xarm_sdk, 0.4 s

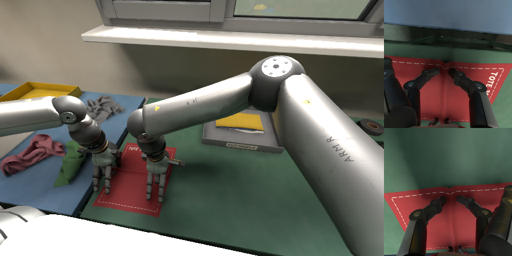R 352 170 819, 0 0 -100, -100 0 0, 18, tips 0 -11 146, 23 103 129, 0 25 147, -23 100 132. L 349 373 818, 0 0 -100, 100 2 0, 16, tips 0 10 145, 23 -102 129, 0 -24 146, -23 -102 129. Base. Camera 131 15 1374, 66 11 -75, 16 -99 0
right.set_servo_cartesian([352.5, 169.8, 818.5, 179.9, -0.1, -89.9])
right.set_gripper_position(124)
right.move_thumb(0.0, -11.2, 145.6)
right.move_index(23.0, 102.6, 129.1)
right.move_middle(0.0, 24.9, 146.8)
right.move_ring(-23.0, 100.0, 131.5)
left.set_servo_cartesian([348.9, 372.6, 817.9, -179.9, 0.2, 90.9])
left.set_gripper_position(110)
left.move_thumb(0.0, 10.1, 144.8)
left.move_index(23.0, -102.2, 129.3)
left.move_middle(0.0, -23.9, 146.3)
left.move_ring(-23.0, -102.3, 129.3)
base.move(0.0, 0.0, 0.0)

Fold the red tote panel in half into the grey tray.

right.set_servo_cartesian([351.6, 169.6, 815.6, 179.8, -0.3, -89.8])
right.set_gripper_position(2)
right.move_thumb(0.0, -3.1, 144.9)
right.move_index(23.0, 102.5, 129.2)
right.move_middle(0.0, 23.0, 146.8)
right.move_ring(-23.0, 102.6, 129.2)
left.set_servo_cartesian([348.0, 373.0, 815.3, -179.7, 0.2, 90.9])
left.set_gripper_position(70)
left.move_thumb(0.0, 3.1, 145.2)
left.move_index(23.0, -102.5, 129.0)
left.move_middle(0.0, -24.4, 147.0)
left.move_ring(-23.0, -101.7, 130.0)
base.move(-0.1, -0.1, 0.0)
